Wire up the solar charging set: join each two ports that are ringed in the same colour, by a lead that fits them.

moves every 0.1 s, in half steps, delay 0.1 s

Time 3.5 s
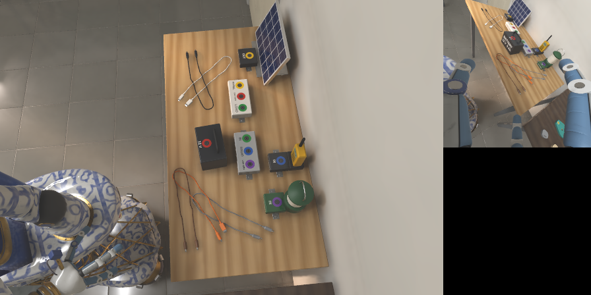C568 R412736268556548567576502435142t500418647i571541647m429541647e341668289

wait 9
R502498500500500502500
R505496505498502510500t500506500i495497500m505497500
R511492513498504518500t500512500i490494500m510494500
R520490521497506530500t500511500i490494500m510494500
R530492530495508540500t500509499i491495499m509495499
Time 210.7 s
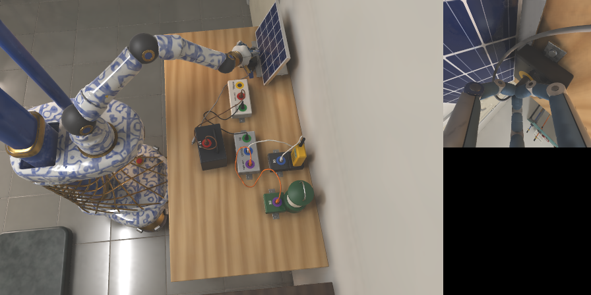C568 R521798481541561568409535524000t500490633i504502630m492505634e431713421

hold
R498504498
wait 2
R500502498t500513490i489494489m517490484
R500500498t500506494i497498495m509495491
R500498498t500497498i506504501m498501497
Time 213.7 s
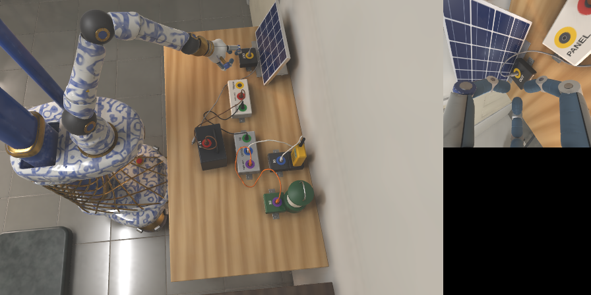C568 R502779461565571527426567503025t500479632i518510633m483510633e405682411

R468490479474498498500
R459490471466498501500
R448490460456498504500
R436488451449498510500
R431488448443496517500
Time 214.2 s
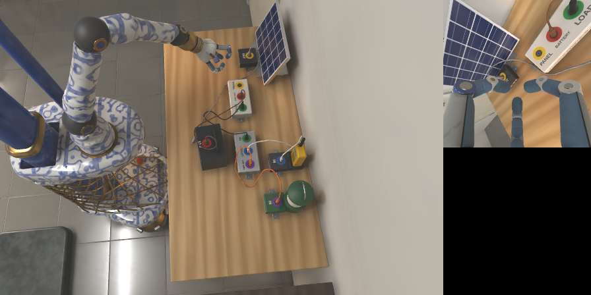C568 R492776453565575509426565484025t500479632i518510633m483510633e403678405

R431492446442496525500
R431494450442496531500
R440498453445496539500
R446500457448496547500
R455504462454498552500
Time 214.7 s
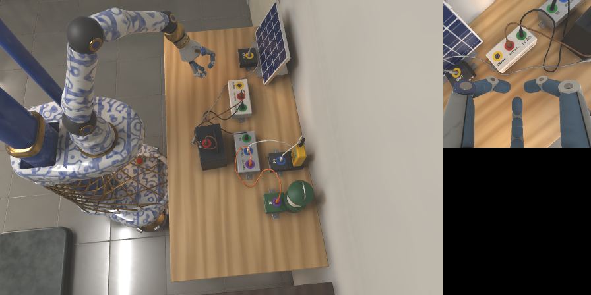C568 R472774437544584468416526453025t500479632i518510633m483510633e402678404

R461504467462498553500
R472506472470500549500
R480508478479502540500
R488512483486504527500
R493512487491504517500
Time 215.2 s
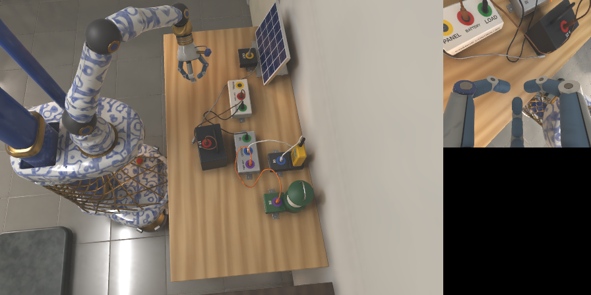C568 R463775429509583445416477451025t500479632i518510633m483510633e412685408

R495508492
hold
R500500500500500500500
hold
R502500500
R510510497
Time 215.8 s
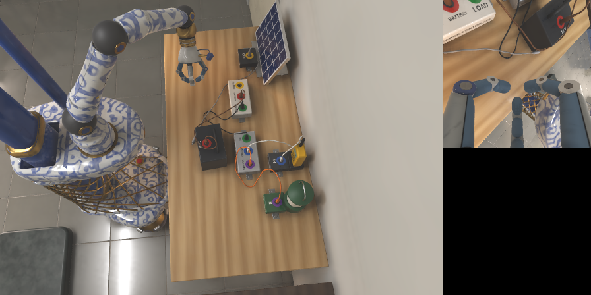C568 R462776428504582443417471453025t500479632i518510633m483510633e413686408

R522526494500502500500
R535542491
R545554488500504500500
R553562485500504500500
R557568483500504500500
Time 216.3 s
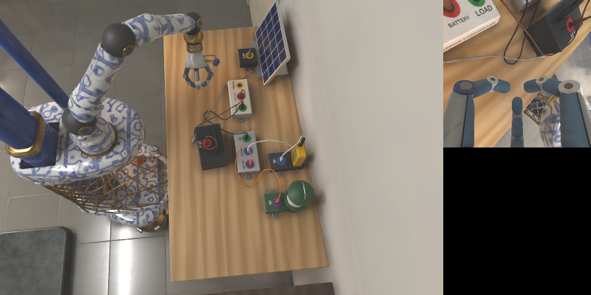C568 R470786426503582442416471455025t500479632i518510633m483510633e422694411

R549562486
R539550489502502498500
R527534492
R520522494500502500500
R510510499
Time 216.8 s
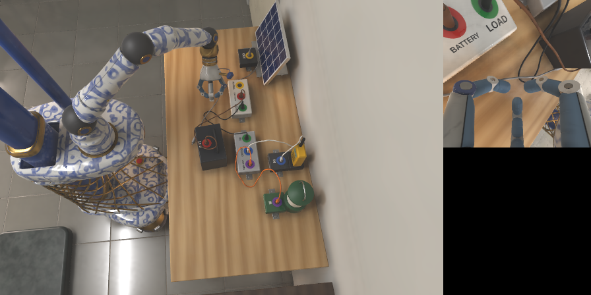C568 R481799423501582442415471457025t500479632i518510633m483510633e430704412

R504504500
hold
hold
R494512497502500498500
R489524491
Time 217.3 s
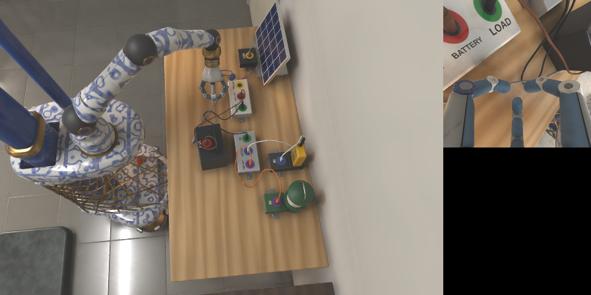C568 R481801423501582443414471457025t500479632i518510633m483510633e430704412

R490530483
R496532478500498500500
R500528480
R501524484
R501516490
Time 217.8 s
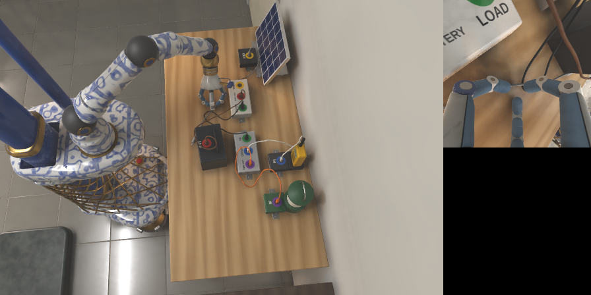C568 R480808418502582443414472457025t500479632i518510633m483510633e431705412

R499512494
hold
Rt500499502
Rm498499500
Rt500498503
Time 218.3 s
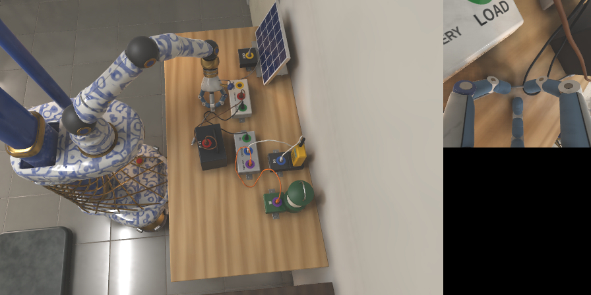C568 R480809418502582444414472456024t500481631i518510633m483511632e432705411

hold
Rt500497504m498499501
hold
R497506494t500497504m497498501
R497498494t500497504
R499492492t500497504m497499501
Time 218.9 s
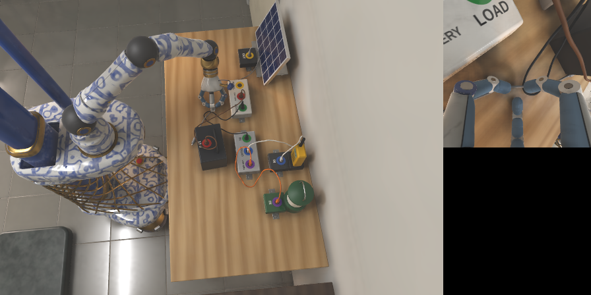C568 R480809417502582443414472456025t500480632i518510633m482509632e431705411

R505492488m499500501
R507496485t500498502m501501500
R507502489
R503506494t500500499
R502510496e501506508
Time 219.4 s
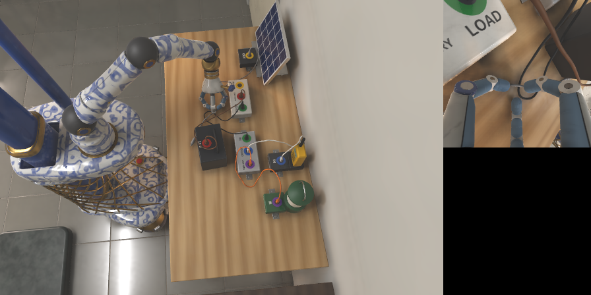C568 R481808415502582443414472456026t500479634i518510633m481510633e432705410

R500512498t500500499
R500510498
hold
R498508498t500498502
hold
R498504498
R500496498
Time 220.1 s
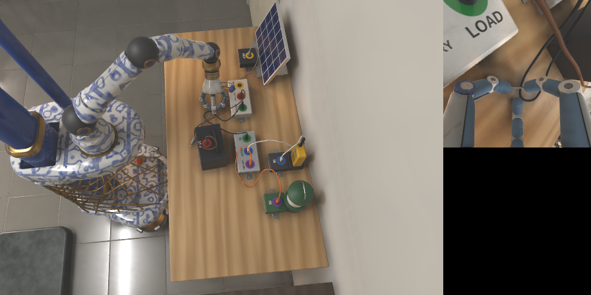C568 R482809415502582443414472457025t500480632i518510633m482511632e432705410

R500484500
R500470500t500498502
R498462500t500501500
R498466498t500501499
R498476498
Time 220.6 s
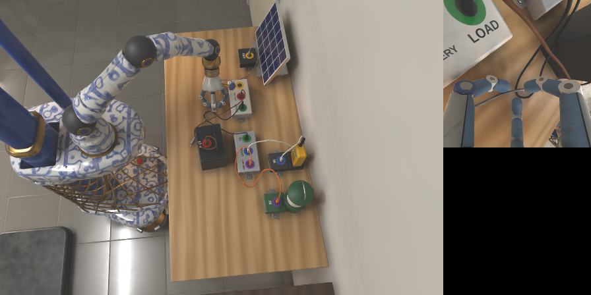C568 R482803415502582443414472456026t500479634i518510633m482510633e429701409

R500488500
hold
hold
hold
R504506496500496500500
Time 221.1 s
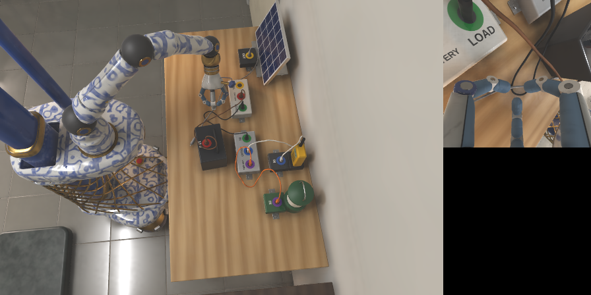C568 R482800415502582443414472457025t500479633i518510633m482510633e429701409

R506512495500492500500
R506522495500492500500
R502530498
R500532500
R500526500
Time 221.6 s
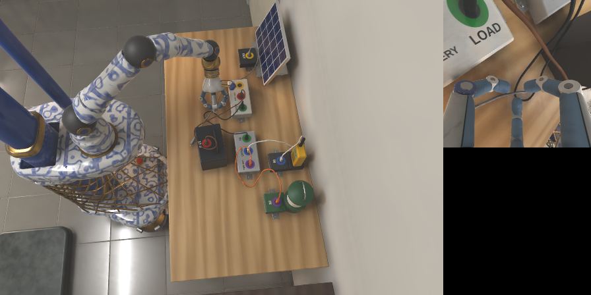C568 R482806414504582443417472453025t500479633i518510633m482510633e430702409

R500520500
R500514500
R500508500
hold
hold
R494504501498500500500
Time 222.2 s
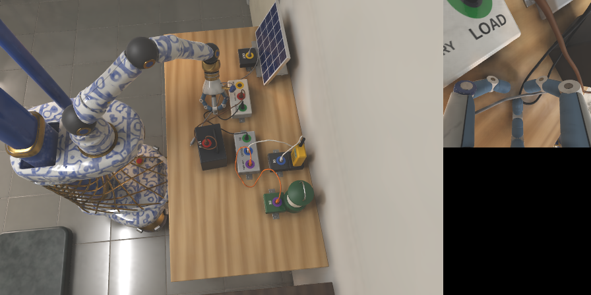C568 R482809414504582443416472453025t500480632i518510633m483511632e432704410

R488504503
R476504506
R465504509m497500501
R453504512
R445504517m496500502
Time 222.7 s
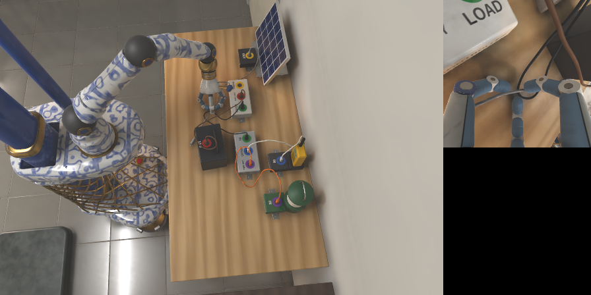C568 R477809415505582443416472453024t500480632i518510633m484510632e429702411

R439504517
R435506520
R431506520m495500502
R431506520
R435506518m494501503
